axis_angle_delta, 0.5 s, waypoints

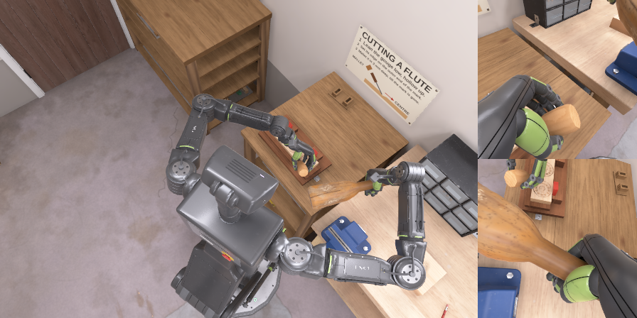R 422 -322 1075, -40 -17 -90, 60 69 -39, 0, tips 14 50 120, 22 48 124, 5 36 118, -13 47 122, -27 48 108. L 406 -69 982, -47 -34 -81, -72 68 12, 31, tips 1 -23 122, 22 -68 125, 5 -70 125, -12 -70 122, -28 -66 109. Base. Camera -173 -203 2278, 33 26 -91, 59 -81 -2

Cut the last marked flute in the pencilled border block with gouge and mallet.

right position: 0.0 0.0 0.2; rotation: 0.82 0.57 -0.01 1.3; thumb: 1.4 3.5 -2.5; index: -0.4 -3.2 -2.1; middle: 0.1 -0.1 -0.1; little: 0.0 0.1 0.0
left position: -0.1 0.2 0.6; rotation: 0.48 0.70 0.53 4.3; gripper: 1.6; thumb: 0.8 -3.5 -1.2; index: -0.1 1.8 -0.7; middle: 0.0 1.1 -0.4; ring: 0.0 0.7 -0.1; little: 0.0 0.1 0.0
base: 0.0 0.0 0.0
